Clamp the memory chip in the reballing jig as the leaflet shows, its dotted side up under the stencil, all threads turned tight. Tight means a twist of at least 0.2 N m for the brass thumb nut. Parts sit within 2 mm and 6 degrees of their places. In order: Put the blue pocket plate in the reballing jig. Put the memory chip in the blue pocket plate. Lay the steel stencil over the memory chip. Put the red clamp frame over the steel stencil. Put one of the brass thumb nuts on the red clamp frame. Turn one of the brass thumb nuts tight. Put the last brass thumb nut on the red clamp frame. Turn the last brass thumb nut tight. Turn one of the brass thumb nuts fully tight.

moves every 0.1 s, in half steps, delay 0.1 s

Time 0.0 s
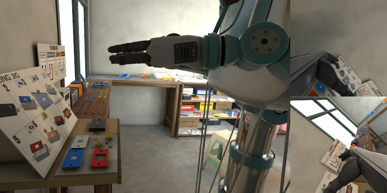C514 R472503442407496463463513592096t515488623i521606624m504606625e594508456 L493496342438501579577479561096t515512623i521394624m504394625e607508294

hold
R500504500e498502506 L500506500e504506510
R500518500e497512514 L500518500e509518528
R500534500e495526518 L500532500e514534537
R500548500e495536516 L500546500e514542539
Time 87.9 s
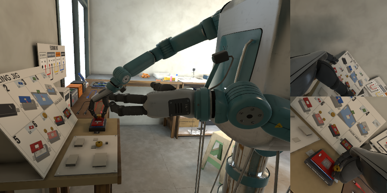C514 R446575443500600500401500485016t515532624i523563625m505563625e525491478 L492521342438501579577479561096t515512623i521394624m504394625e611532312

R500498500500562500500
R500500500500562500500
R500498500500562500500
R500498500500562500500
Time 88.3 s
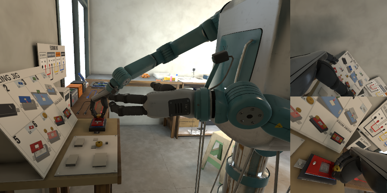C514 R446575443500600500404500528016t515531624i524563625m505563625e526497474 L492521342438501579577479561096t515512623i521394624m504394625e611532312

R500498500500558500500
R500498500500536500500
R500498500502514500500
hold
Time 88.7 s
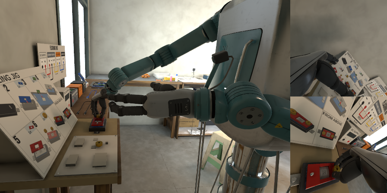C514 R446575442500600500418500558016t514531624i524563625m505563625e523501468 L492521342438501579577479561096t515512623i521394624m504394625e612532312

hold
R500498500500520500500
R500498500500540500500
R500498500500550500500
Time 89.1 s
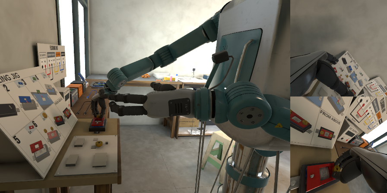C514 R446575442499600500424500565016t514531624i524563625m505563625e523502466 L493521342438501579577479561096t515512623i521394624m504394625e612532312

R500498500500550500500
R500498500500550500500e476500453
R502498500500548500500
R502498500500530500500
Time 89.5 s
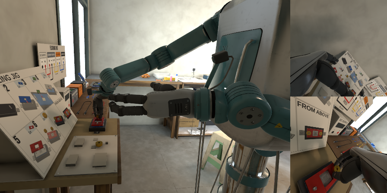C514 R446575442499600500452500588016t513532624i524562625m506564625e519503457 L492521342438501579577479561096t515512623i521394624m504394625e611532312

R502498502500512500500
hold
hold
hold
R502498502500510498500
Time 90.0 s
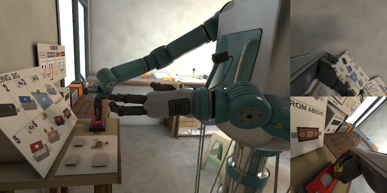C514 R445575442499600500461500592016t512532623i524562625m506564625e517503453 L492521342438501579577479561096t515512623i521394624m504394625e612532312

R502498502500520498500
R502498500500524500500t507529488i497484494m500482492
R502498500500522500500
R502498502500514500500
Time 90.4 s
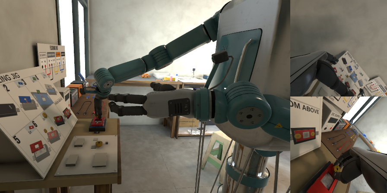C514 R445575442500600500471500596016t511532623i524562625m506564626e516503449 L492521342438501579577479561096t515512623i521394624m504394625e611532312

Rt509530488
hold
hold
R502500500500514500500
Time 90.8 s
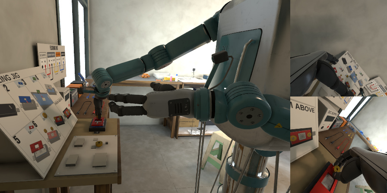C514 R445575442499600500477500597017t512531624i524562625m507564626e515503446 L492521342438501579577479561096t515512623i521394624m504394625e611532312

R502500500500526500500t509531487
R502498500500520500500
hold
Rt510531487
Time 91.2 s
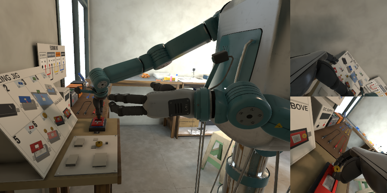C514 R445575442499600500489500599017t512531624i524562625m507564626e513502442 L492521342438501579577479561096t515512623i521394624m504394625e611532312

hold
hold
hold
hold
Rt511531486
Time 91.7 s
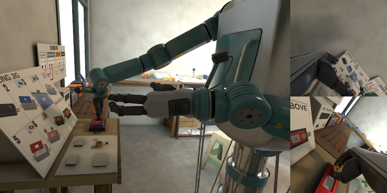C514 R445575442499600500489500599017t513531624i524562625m507564626e513502441 L492521342438501579577479561096t515512623i521394624m504394625e611532312

hold
Rt507520494i498491497m499489496
Rt498503499i500498499m500498499
Rt494498500i500501500m500501500
Rt495498500i500502500m500501500
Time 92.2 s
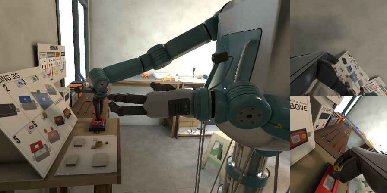C514 R445575443499600500489500599017t518531624i524562625m507564626e513502441 L492521342438501579577479561096t515512623i521394624m504394625e611532312

Rt496498500i500502500m500502500
Rt498498500i500502500m500502500
Rt499493499i499507500m500507499
R500500498t501494500i499509500m500505499
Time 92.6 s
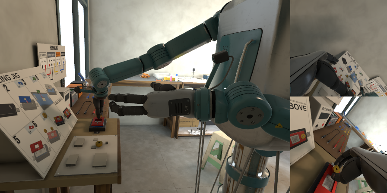C514 R446575443499600500489500599023t513527624i525565625m507567626e513502442 L493521342438501579577479561096t515512623i521394624m504394625e611532312

Ri499506500
Rt502499500i500501500m499501500
R500498500t501500500m499500500
hold
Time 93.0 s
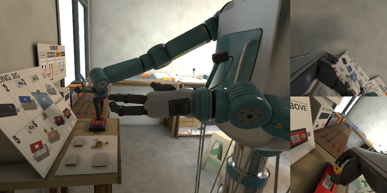C514 R446575442499600500489500599035t514522624i524572625m507572625e513502442 L493521342438501579577479561096t515512623i521394624m504394625e611532312

R500496502
R500492500
R500492494500496500500
R505496478500486500500
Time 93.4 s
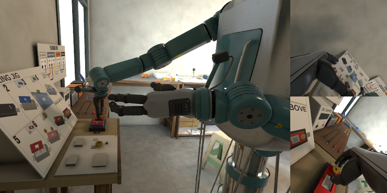C514 R446574442499600500489500599034t514522624i524571625m506572625e513502443 L493521342438501579577479561096t515512623i521394624m504394625e611532312

R510498462500476498500
R514500449500468498500
R515502433498462500500
R517508421496458498500i499492499m501490498
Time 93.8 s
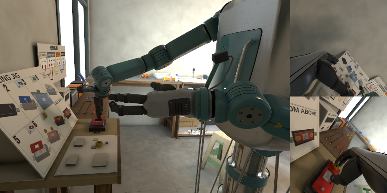C514 R447573438499600502475498597041t514522624i525577626m506580627e515503446 L493521343438501579577479561096t515512623i521394624m504394625e611532312

R516508409494456498500i499484499m501483497
R516506397492454498500i499475498m501474496
R517506387490452498500i496468497m504464494e502504496
R513504389490450498500i499491498m509447493
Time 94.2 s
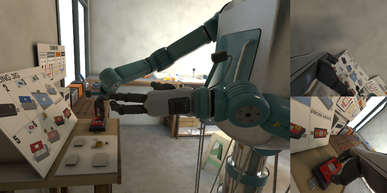C514 R451573429499600505452496587055t515522624i524575626m498609626e518506449 L493521343438501579577480560096t515512623i521394624m504394625e611532312

R513496381488448499500i500503501m513435493
R513490369488444501500i501507502m517424492
R496494496502506502500t501490500i501517501m523427498 B500500500
Ri500517500m524424498
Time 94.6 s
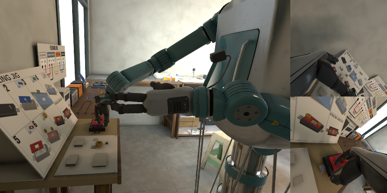C514 R455576424502600503435498576062t515522624i524569625m483629617e519506452 L492521345439502579577480560096t515512623i521394624m504394625e611532312

R487510531508510498500i503510499m503490496
Ri501506500m501517506
Rt500499500i500499500m500522508
R502490498t500505500i500493501m498507505
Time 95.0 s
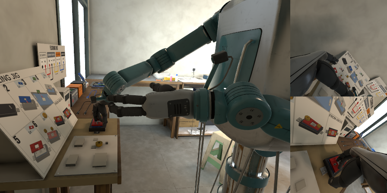C514 R453575423501600505440497580047t516512624i524585625m508564620e518507450 L492521342438501579577479561096t515512623i521394624m504394625e611532312

R500478496t500507500i500488500e494486510
R501472486498492500500i500489500m499496501
R508476462498478500500t500505500i500495500
R515488439498468500500t499504500i500497500
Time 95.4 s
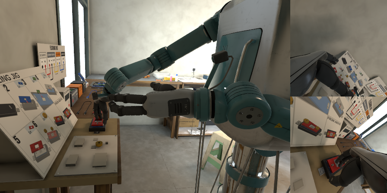C514 R454571422501600505438496578040t516518624i524574625m506572625e518505452 L492521343438501579577479560096t515512623i521394624m504394625e611532312

R515498427496462500500t500501500i500499500m500499500
R515506427496462498500t500510498i499494499m500494498
R515508427496462498500t500501500i500499500m500499500
R515510427496462500500t500509499i499496500m500497499e493500484
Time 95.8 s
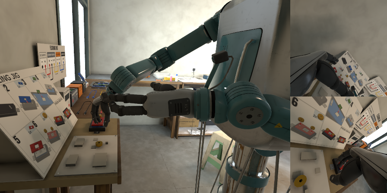C514 R457570409500600503420498560033t515522624i524571625m506570625e518505451 L492521343438501579577479560096t515512623i521394624m504394625e611532312

R515510425496462500500t500497501i500503501m500503501
R511514437496470500500
R508524458498482500500m500503501
R505524478i500501500
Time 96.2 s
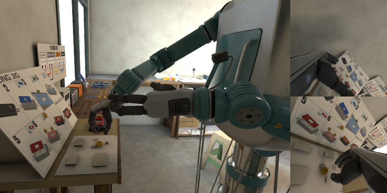C514 R460572394500600501407499538031t515524624i524570626m506570625e517506447 L492521343438501579577479560096t515512623i521394624m504394625e611532312

hold
hold
hold
R500500500
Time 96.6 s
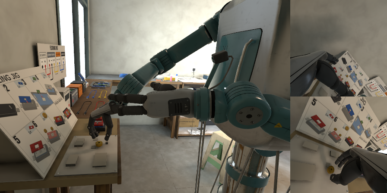C514 R460575391500600500406499535034t515523624i524571626m506571626e518508445 L492521343438501579577479560096t515512623i521394624m504394625e611532312

hold
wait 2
R496510494
R493518488
R494524490
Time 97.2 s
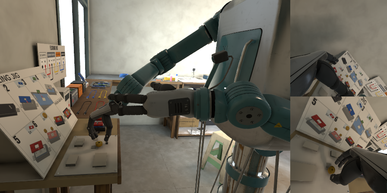C514 R460577390500600500406500535034t515523624i524571626m506571626e518508444 L492521343438501579577479560096t515512623i521394624m504394625e611532312

R498524496498500500500
R500520502
R500512500
R500506500
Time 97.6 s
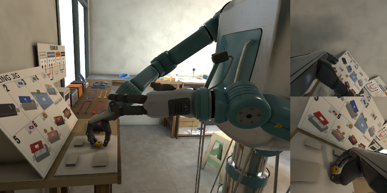C514 R459581389500600500406500535034t515522624i524571626m506571626e519510441 L492521343438501579577479560096t515512623i521394624m504394625e611532312

hold
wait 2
Rt500506500i500494500m500494500
Rt500511500i500488500m500488500
Rt500503499i500497499m500498499
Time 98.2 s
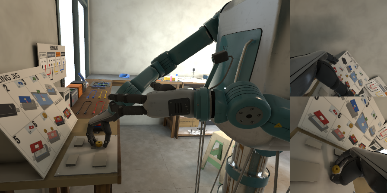C514 R459582389500600500406500535032t515523624i524571626m506570626e519510441 L492521343438501579577479560096t515512623i521394624m504394625e611532312

Rt500507498i500494498m500497498
Rt500510497i499493497m500496497
R502498496500500500500m500495499
hold
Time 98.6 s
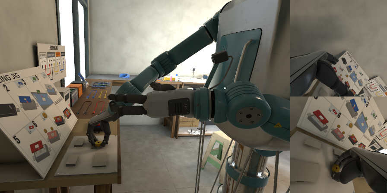C514 R459582390500600500407500536020t515531623i524567625m506565624e519510441 L492521343438501579577479560096t515512623i521394624m504394625e611532312

hold
R500500496
hold
hold
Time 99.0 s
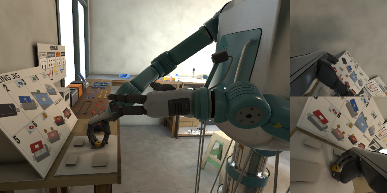C514 R459582390500600500407500536019t515531623i523567625m506564625e519510441 L492521343438501579577479560096t515512623i521394624m504394625e611532312

hold
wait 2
R502492496500496500500
R502480496500492500500
R498462504500486500500
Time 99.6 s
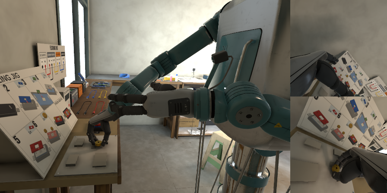C514 R460581389500600500406500534019t515531623i523566625m506564625e519510441 L492521343438501579577479560096t515512623i521394624m504394625e611532312

R493448524500478500500t501504499i500496499m500498499e488466555
R486450547500470500500
R477470571500466498500t501505499m500497499
R474488587500466498500t501507499
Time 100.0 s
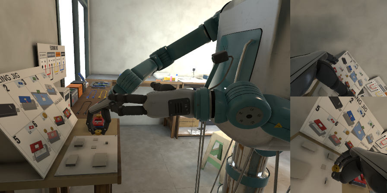C514 R457571396499600500402499518019t515530624i524566625m507564625e517504451 L492521343438501579577479560096t515512623i521394624m504394625e611532312

R472496593500466500500t501508498i499495499
R472498593498466500500m500497499e519464569
R474500589498466500500t501509498i499494499m499496499e517462559
R477500575500474500500
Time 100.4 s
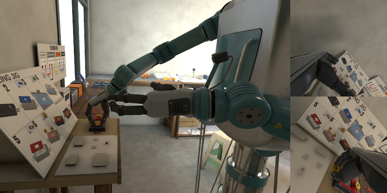C514 R452571415500600500400500493019t515531624i524566625m507564625e521497467 L492521343438501579577479560096t515512623i521394624m504394625e611532312

R484506555
R489508532
Rt501507498m500498499
Rt501505498i499495499
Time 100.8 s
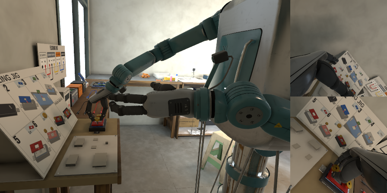C514 R448572425500600500401500484018t515531624i524566625m506563625e523493473 L492521343438501579577479560096t515512623i521394624m504394625e611532312

hold
hold
Rt501506499i499496499
R500500500
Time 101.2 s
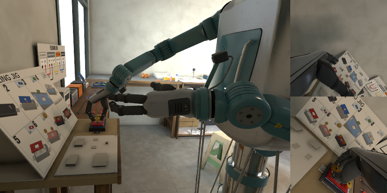C514 R448572425500600500401500484019t515530624i524565626m506563625e523494473 L492521343438501579577479560096t515512623i521394624m504394625e611532312

hold
hold
R500502502
R500506504
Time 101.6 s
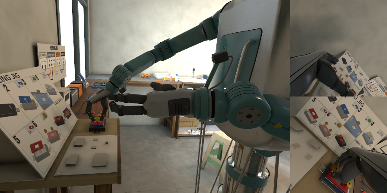C514 R448572425500600500401500484019t515530624i524565626m506563625e523494473 L492521343438501579577479560096t515512623i521394624m504394625e611532312

R500506504
R500506502
R500506500
R500506500
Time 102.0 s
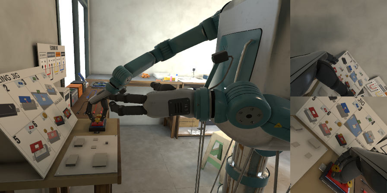C514 R449573426500600500401500484019t515530624i524565626m506563625e523494473 L492521343438501579577479560096t515512623i521394624m504394625e611532312

R500506500
R500506500500506500500
R500504500500538500500t501507498m501499500
R502502498500574500500
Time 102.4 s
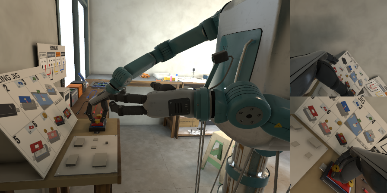C514 R449574426500600500401500489019t515530624i524565625m506562624e523495472 L493521343438501579577479560096t515512623i521394624m504394625e611532312

R502502498500594500500t501508498e486532451
R502502498500598500500t501509498i499495499m500498499
R500502498500598500500t502510498i499494499m500497499
R502502498502592500500
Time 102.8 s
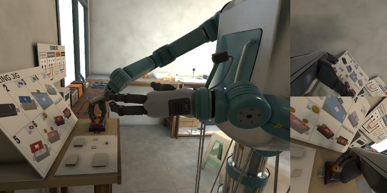C514 R449574425500600499414500552018t514530624i524565625m506563625e521501463 L493521343438501579577479560096t515512623i521394624m504394625e611532312

R502502498502558500500t503510497
R502502500502524500500
hold
R500502500t502508498i499495498m500498499
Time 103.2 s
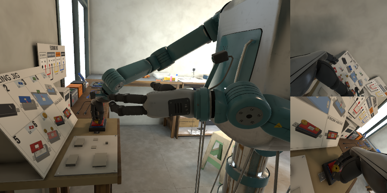C514 R449574425500600500438500578018t515531624i524565626m507563625e518505452 L492521343438501579577479560096t515512623i521394624m504394625e611532312

Rt502506499i499496499m500499500
R498500498500504500500t501503500i500498500
R496498496500516500500t500501500i500500501m500499500
R496498496500522500500t500499500i500501500m500501500
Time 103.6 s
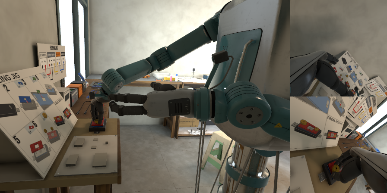C514 R449574425500600500440500580019t515530624i524565626m507563625e518505452 L493521343438501579577479560096t515512623i521394624m504394625e611532312

R496500496500522500500i500502500m500502500
R498500498500492500500t501498499i500502499m500502499e496492508
R498500500500442500500t501498500i500503500m500503500
R500500502500402500500t500491500i500508500m500509500
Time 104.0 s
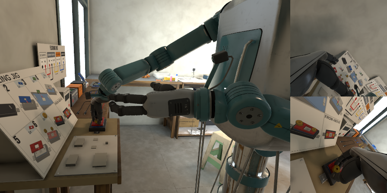C514 R449574425500600500441500580023t515528624i524567626m506566625e517505448 L492521342438501579577479560096t515512623i521394624m504394625e611532312

R502500502500388500500i500507500m500510500
R502500500498386500500m500506500e528464585
R500500500498386498500
R504498502498412500500
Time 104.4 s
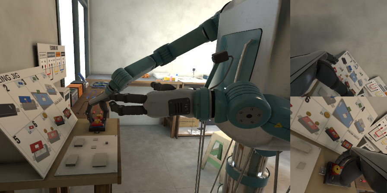C514 R449574425500600500401500514039t515520624i524575626m506575625e522500467 L492521343438501579577479560096t515512623i521394624m504394625e611532312

R508496506498456502500
R517496519
R522498545
R532500545500500500500
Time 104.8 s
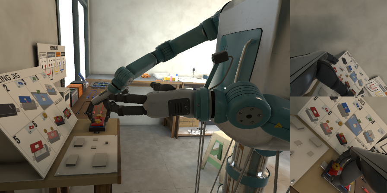C514 R451574427499600500401499484041t514520624i524577626m506574625e525495474 L492521342438501579577479560096t515512623i521394624m504394625e611532312

R545502522i499494499
R547504480i499491499e515502513
R533502439i500490499
R509502422
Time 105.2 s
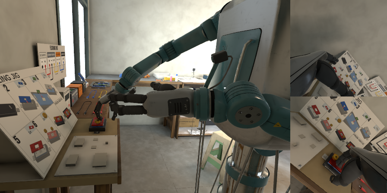C514 R459574431499600501401499486039t514520624i522573625m506574625e530494481 L493521343439501579577479560096t515512623i521394624m504394625e611532312

R477502437i502501500
R461506472i501503500m501508502
R453506522m501510503
R468504559m501511503
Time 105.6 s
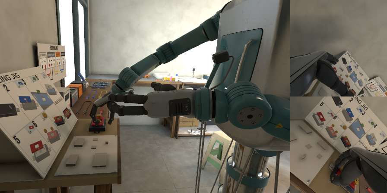C514 R455574420499600499401499484036t515520624i524573625m507569623e526497474 L493521342438501579577479560096t515512623i521394624m504394625e611532312

R491504582
R520504559m499500500
R541504526i498494500m499497500
R547504480i498491500m499496500e515502513
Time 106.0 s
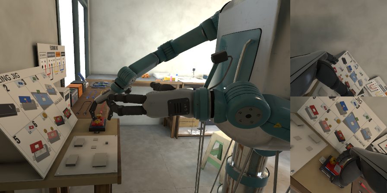C514 R454574432499600500401499484045t515520624i524581625m507579626e528494478 L492521343438501579577479560096t515512623i521394624m504394625e611532312

R535504438i500490499m499496499
R511502419i501492499
R477500435i502500500
R459504468i501502500m501508502
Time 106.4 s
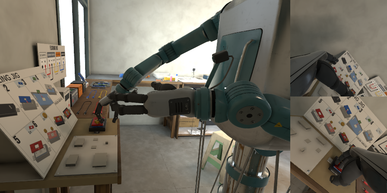C514 R459574423499600500401499485034t515519624i523571625m505567623e529496478 L493521343439501579577479560096t515512623i521394624m504394625e611532312

R453508522i501503500m502510503
R468506559i500503501m501511504
R492504584m500509503
R521504561
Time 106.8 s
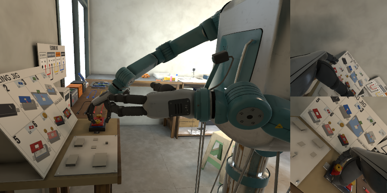C514 R452574426499600499401499484042t515520624i525576626m507579626e525496474 L492521342438501579577479560096t515512623i521394624m504394625e611532312

R543504526m499497499e525492531
R545504478i499492499m499496499
R533502439i500492499m499496499
R509502422
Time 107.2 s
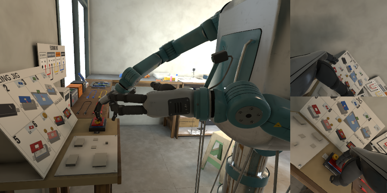C514 R459575430499600501401499486039t515520624i521572625m506576626e530494480 L493521343439501579577479560096t515512623i521394624m504394625e611532312

R477502437i502501500m501500500
R459504468i501503500
R453506520m502511503
R464506544m501511503
